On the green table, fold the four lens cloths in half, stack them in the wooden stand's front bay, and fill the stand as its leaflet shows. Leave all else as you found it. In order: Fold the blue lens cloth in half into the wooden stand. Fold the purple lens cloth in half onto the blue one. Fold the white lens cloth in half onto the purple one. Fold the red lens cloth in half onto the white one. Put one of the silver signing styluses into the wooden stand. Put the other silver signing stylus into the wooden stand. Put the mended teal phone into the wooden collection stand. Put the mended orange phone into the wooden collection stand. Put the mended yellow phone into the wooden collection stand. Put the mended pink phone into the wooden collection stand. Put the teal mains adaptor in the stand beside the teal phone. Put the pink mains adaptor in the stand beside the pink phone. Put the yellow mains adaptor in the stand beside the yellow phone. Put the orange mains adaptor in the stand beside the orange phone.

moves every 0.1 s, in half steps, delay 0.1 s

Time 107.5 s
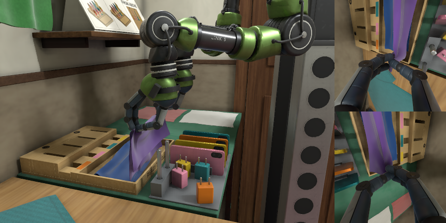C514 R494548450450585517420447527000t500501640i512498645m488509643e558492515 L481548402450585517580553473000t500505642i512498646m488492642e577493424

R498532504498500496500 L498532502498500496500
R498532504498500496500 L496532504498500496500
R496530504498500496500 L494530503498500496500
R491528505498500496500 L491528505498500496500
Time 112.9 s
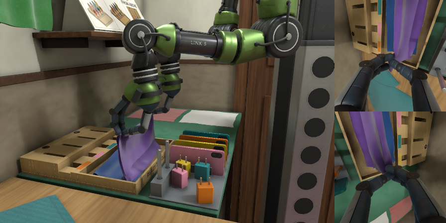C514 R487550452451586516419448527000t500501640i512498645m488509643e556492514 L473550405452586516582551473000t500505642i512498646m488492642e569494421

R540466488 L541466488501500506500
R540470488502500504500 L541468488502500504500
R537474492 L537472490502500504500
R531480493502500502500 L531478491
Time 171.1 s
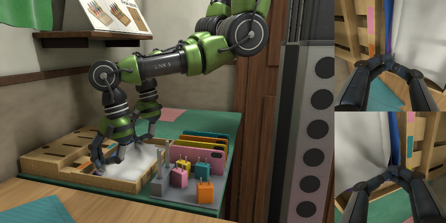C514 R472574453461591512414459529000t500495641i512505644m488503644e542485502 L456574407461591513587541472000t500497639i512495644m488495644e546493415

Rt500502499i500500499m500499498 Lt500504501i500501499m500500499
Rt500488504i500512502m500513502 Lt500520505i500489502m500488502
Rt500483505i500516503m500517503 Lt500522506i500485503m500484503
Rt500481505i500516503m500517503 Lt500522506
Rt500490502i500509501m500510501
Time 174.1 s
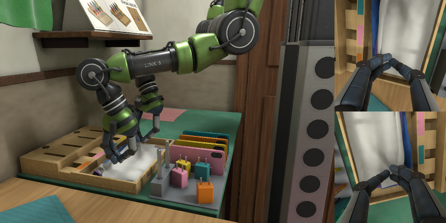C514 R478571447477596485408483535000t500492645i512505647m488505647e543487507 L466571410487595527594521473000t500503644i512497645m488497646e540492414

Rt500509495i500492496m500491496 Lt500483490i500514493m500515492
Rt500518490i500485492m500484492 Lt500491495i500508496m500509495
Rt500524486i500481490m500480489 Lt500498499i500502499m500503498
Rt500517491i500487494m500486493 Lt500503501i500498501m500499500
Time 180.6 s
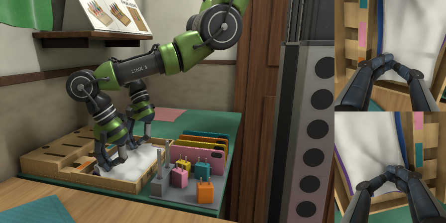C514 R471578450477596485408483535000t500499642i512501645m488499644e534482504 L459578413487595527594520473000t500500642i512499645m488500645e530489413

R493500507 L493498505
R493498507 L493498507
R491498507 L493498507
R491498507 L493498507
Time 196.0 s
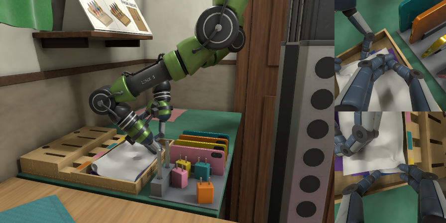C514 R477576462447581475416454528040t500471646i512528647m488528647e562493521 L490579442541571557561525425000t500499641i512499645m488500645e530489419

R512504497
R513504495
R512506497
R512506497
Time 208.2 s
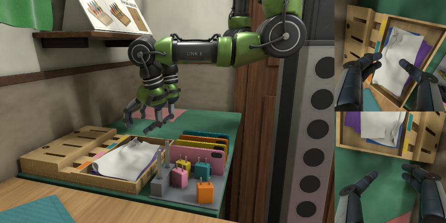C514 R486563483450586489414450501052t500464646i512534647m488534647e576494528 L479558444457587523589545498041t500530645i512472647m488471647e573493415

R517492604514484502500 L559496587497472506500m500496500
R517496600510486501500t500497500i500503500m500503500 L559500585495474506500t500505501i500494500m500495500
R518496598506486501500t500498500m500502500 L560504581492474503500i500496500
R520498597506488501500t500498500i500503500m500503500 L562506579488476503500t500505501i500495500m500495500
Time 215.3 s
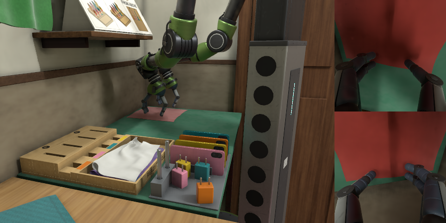C514 R497578603489599503406489532063t500459646i512540647m488540647e557492569 L481578558490599503594511468063t500541646i512461647m488461647e508496490

R488514503496500485500 L488514503496500485500
R492512501495500487500 L492512501497500490500
R496510500497500492500 L494510501497500492500
R498506500499500494500 L498508500
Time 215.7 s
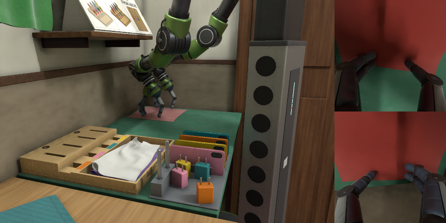C514 R495581604498600501405498532063t500459646i512540647m488540647e548487573 L479581559497600501595503468063t500541646i512461647m488461647e504493495

R500504500498500496500 L498506500498500496500
hold
hold
hold
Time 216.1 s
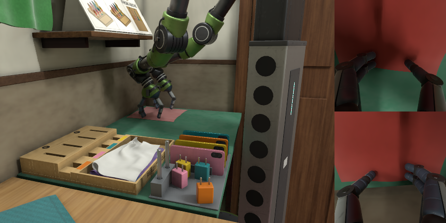C514 R494582604500600500405500532063t500459646i512540647m488540647e545485574 L478582559500600500595500468063t500541646i512461647m488461647e503493496

Lm500499500
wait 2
R502500498 Lm500498500
R502502498 L502502498
R502504498
R500504498 Lm500498500
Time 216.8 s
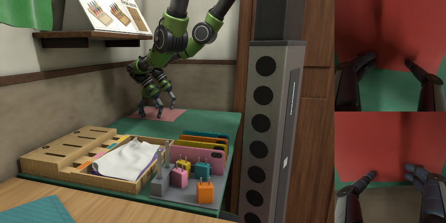C514 R494582604500600500405500532063t500459646i512540647m488540647e545485574 L479582559500600500595500468063t500541646i512460647m488460647e503493496

R502506498 L500504498
hold
R502504498 Lt500501499
Lm500498500
Rt500505500i500495500m500495500 Lt500495500i500505500m500505500
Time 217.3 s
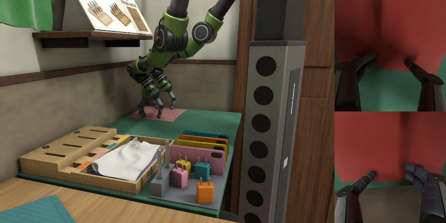C514 R494582604500600500405500532063t500459646i512539646m488539646e545484575 L478582559499600500595501468063t500541645i512461646m488461646e503492496

R502502498
Li500505500
Rt500505500i500495500m500495500 Lt500499500i500505500m500505500
R502504496t500505500i500495500m500495500 Li500505500
Rt500505500i500495500m500499500 Lm500505500
R504504496t500505500i500495500 Li500505500
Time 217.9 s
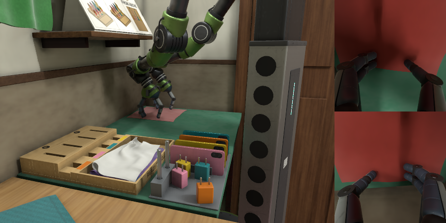C514 R494582604500600500405500532058t500462646i512536647m488538647e545484575 L478582559499600500595501468059t500540646i512464647m488464646e503492496

Rt500501500i500495500 Lt500499500i500505500m500505500
Li500505500m500501500
Ri500499500 Lt500495500i500504500m500503500
R504502496t500511498i500492499m500492499 Lt500484497i500512498m500512498
Rt500522495i500484497m500484498 Lt500473493i500520495m500520496
R504504496t500530490i500476494m500477495 Lt500471491i500524494m500524495
Rt500526491i500476494m500478495 L504502498t500477492i500523494m500521495
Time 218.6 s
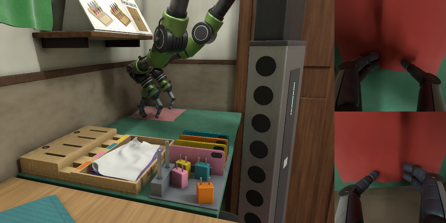C514 R494582604500600500405500532037t500475643i512528645m488531646e545485574 L478582559500600500595500468029t500522642i512476644m488476644e503493496

Rt500519493i500481495m500480495 Lt500485495i500517496m500517496
Rt500511497i500487497m500485496 L502498498t500512508i500493505m500494505
Rt500508499i500490498m500489498 Lt500511509i500494506m500495505
Rt500508499i500490498m500490498 Lt500514508i500496505m500496505
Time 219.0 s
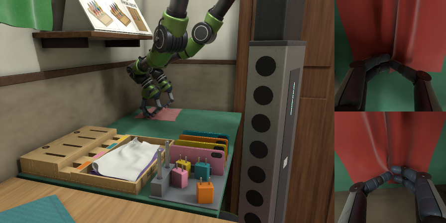C514 R494583604500600500405500532000t500495637i512509641m488511641e545484575 L479582559500600500595500468007t500512641i512488643m488488644e503493496

Rt500509497i500489497m500490497 Lm500500502
Rt500510496i500488496m500489496 Lt500506501i500503501m500502501
Rt500512495i500487495m500488496 Li500504501m500503501
L502500498m500503501
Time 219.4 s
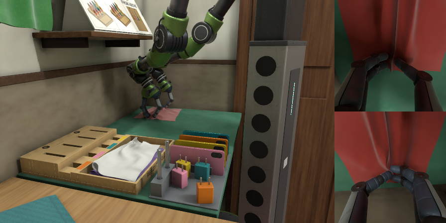C514 R494582604500600500405500532000t500495639i512508643m488509643e545484575 L478582559500600500595500468013t500519645i512487646m488489646e503492496

Ri500486494m500487495 Li500505500m500504500
Rt500513494 Li500506500m500505500
Rm500487494 Li500507499m500506499
R502500498t500512494i500487494m500488494 Lt500498500i500492499m500490500
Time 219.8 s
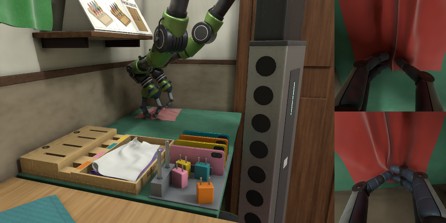C514 R494582604500600500405500532000t500495640i512508644m488509644e545484575 L478581559500600500595501468013t500522645i512489648m488493647e503493496

R502498498t500503499i500495498m500495498 Li500490498
R502496498t500489504i500507501m500507501 Li500488498
R502494498t500481506i500515503m500514503 Li500491500m500492501
R502492498t500481506m500513503 Lt500499501i500498501
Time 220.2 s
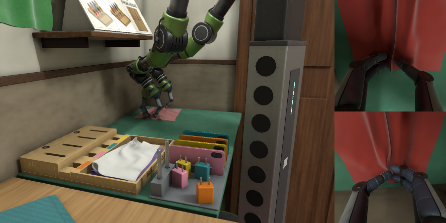C514 R494582604500600500405500532002t500492641i512510644m488511644e545485574 L479582559500600500595500468020t500520645i512481646m488485646e503493496

Rt500486503i500512502m500511502 Lt500499500i500500501m500500501
R502494498t500494501m500507501 Lt500495498i500505499m500505499
Rt500498500i500502500m500505500 Lt500490496i500509497m500509497
Rm500501500 Lt500492497i500507498m500507498
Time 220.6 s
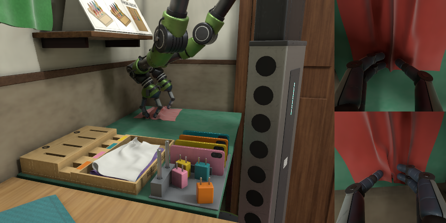C514 R495581604500600500405500532032t500475646i512524647m488524647e546485574 L478582559500600500595500468017t500517644i512481646m488485646e503493496

Lt500504502i500499501m500495501
hold
Li500496502
Lm500494501
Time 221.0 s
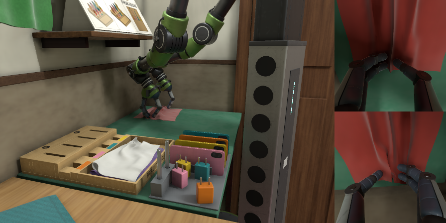C514 R495581604500600500405500532032t500475646i512524647m488524647e546485574 L478582559500600500595500468015t500517645i512484646m488486646e503493496

Li500498501m500495501
Lt500502500i500498501
Lm500496501
Li500497501
Lm500497501
Lt500498500i500500501m500499501
Lt500496500i500504501m500503501
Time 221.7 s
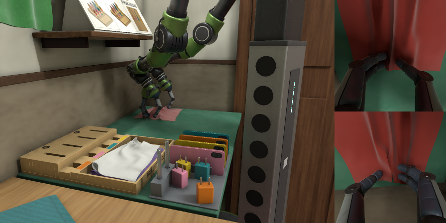C514 R495581604500600500405500532032t500475646i512524647m488524647e546485574 L479582559500600500595500468020t500520645i512483646m488482646e503493496

Lt500496500
Lt500496500i500505500m500504500
L502500498t500496500i500506500m500505500
Lt500496500i500506499m500505500
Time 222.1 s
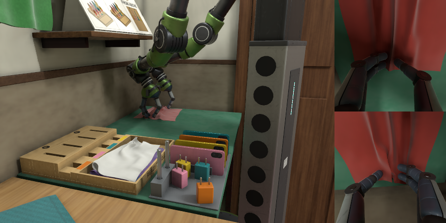C514 R494581604500600500405500532032t500475646i512524647m488524647e546485574 L478582559500600500595500468013t500515645i512486647m488485647e503493496

Lt500496500i500507499m500505500
Lt500496500i500507499m500505500
Lt500496501i500506500m500506500
Lt500495500i500505500
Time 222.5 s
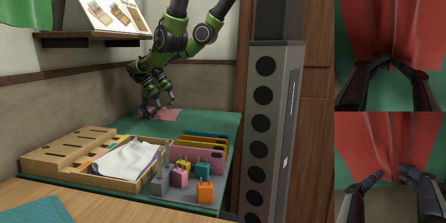C514 R494581604500600500405500532032t500475646i512524647m488524647e546485574 L478582559500600500595500468003t500511645i512492647m488488647e503493496

Lt500495500i500506500m500502499
Lt500493499i500507499
Lt500496498i500504498m500505498
Lt500486493i500513494m500513495
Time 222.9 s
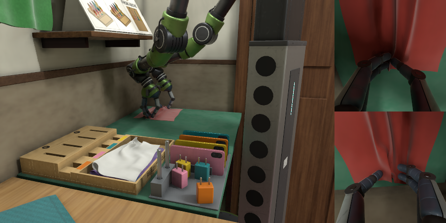C514 R495581604500600500405500532032t500475646i512524647m488524647e546485574 L478581560500600500595500468000t500509647i512493648m488490647e503493496

L502500498t500476486i500521489m500521491
Lt500472482i500525486m500523488
L502500498m500522489
Li500525487
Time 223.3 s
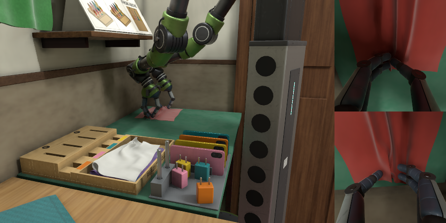C514 R494581604500600500405500532032t500475646i512524647m488524647e546485574 L478581559500600500595500468000t500507645i512494647m488495646e503493496

Lt500474484
Li500522488
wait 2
R502500498
R502504498
R500508498
R500508500
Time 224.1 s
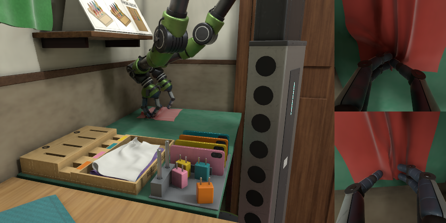C514 R495582604500600500405500532032t500475646i512524647m488524647e546485574 L478582559500600500595500468000t500506645i512496647m488495646e503493496

hold
Ri500501500
R504502498t500497500i500504500m500504501
R506502497i500505500
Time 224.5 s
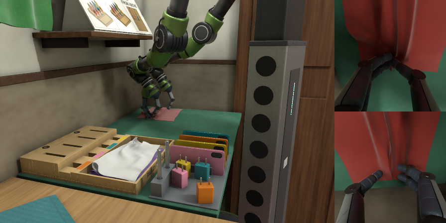C514 R494582604500600500405500532031t500475646i512523646m488523646e545485574 L478582559500600500595500468000t500506645i512496647m488495646e503492496

R508500497t500494499i500508500m500507500
R511500495t500494499i500507500m500508500
R511502495t500494499i500509500m500511500
R510500497t500497501m500510501
